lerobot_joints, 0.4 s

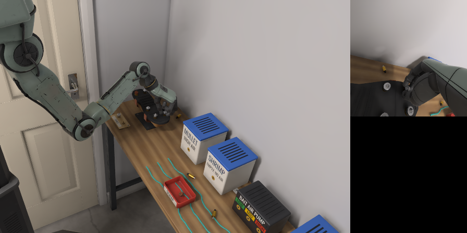R joints 3 18 99 -27 -90 42, 657 -107 119, 0 0 -100, 62 -78 0, 9, tips 20 42 148, 31 69 150, 8 70 150, -14 52 67. Torso joints 749. Base. Camera -297 -788 1014, 66 43 -62, 60 -79 9
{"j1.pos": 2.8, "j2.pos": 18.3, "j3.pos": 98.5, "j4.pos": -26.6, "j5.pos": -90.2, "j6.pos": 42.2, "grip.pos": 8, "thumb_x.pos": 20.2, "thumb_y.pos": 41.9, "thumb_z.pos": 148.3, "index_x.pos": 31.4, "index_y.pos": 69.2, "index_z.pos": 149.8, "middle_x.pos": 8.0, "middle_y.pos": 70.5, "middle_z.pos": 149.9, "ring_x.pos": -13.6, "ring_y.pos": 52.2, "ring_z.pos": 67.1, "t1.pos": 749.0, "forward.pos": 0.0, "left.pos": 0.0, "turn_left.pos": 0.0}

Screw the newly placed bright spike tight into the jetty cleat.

{"j1.pos": -1.3, "j2.pos": 26.7, "j3.pos": 85.3, "j4.pos": -38.1, "j5.pos": -105.3, "j6.pos": 73.6, "grip.pos": 0, "thumb_x.pos": 21.0, "thumb_y.pos": 54.5, "thumb_z.pos": 144.4, "index_x.pos": 29.9, "index_y.pos": 62.7, "index_z.pos": 147.6, "middle_x.pos": 7.7, "middle_y.pos": 63.7, "middle_z.pos": 147.0, "ring_x.pos": -13.6, "ring_y.pos": 52.3, "ring_z.pos": 67.1, "t1.pos": 748.9, "forward.pos": -0.1, "left.pos": 0.0, "turn_left.pos": 0.0}
